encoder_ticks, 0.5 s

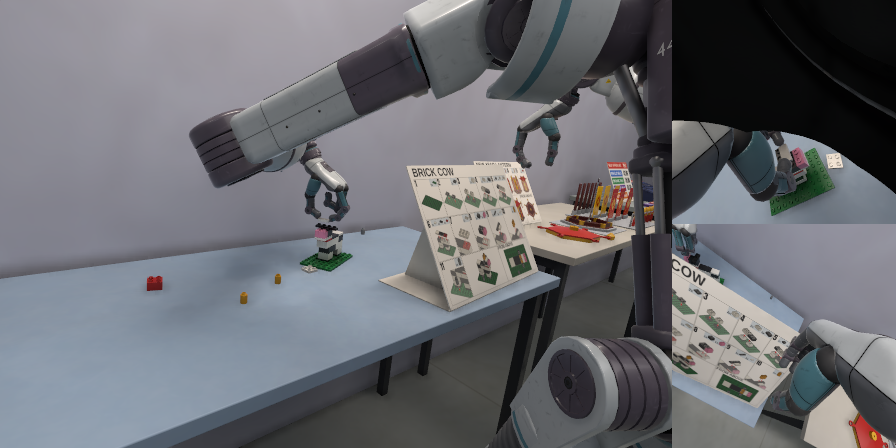R joints 82 55 -55 122 -107 86 -157, 594 -178 338, -17 -14 -98, 78 59 -22, 45, tips 21 26 153, 30 90 155, 5 91 154. L joints 44 58 -26 94 98 -99 -95, 550 413 130, 0 0 -100, 45 89 0, 13, tips 24 -33 134, 26 -79 136, 9 -56 79. Torso joints 511. Base. Camera -554 477 394, 97 -8 -24, -6 -99 9
2978,2671,1424,3439,833,3030,262,45,21,26,153,30,90,155,5,91,154,2550,2708,1748,3122,3168,917,970,13,24,-33,134,26,-79,136,9,-56,79,511,0,0,2048

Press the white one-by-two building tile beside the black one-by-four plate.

2978,2671,1424,3439,833,3029,262,45,21,26,153,30,90,155,6,91,154,2554,2697,1738,3110,3154,911,945,0,24,-39,132,27,-71,132,9,-55,79,511,0,0,2048
